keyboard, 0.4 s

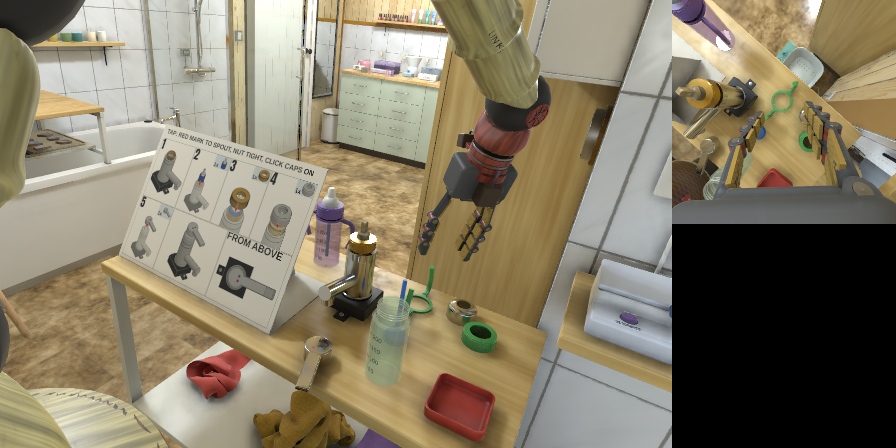R 221 348 673, -11 95 28, 98 6 19, 64. Camera 503, 3 43 90, 100 -8 0

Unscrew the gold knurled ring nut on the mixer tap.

> a70 r51 w8 k9 e13 l1 x1
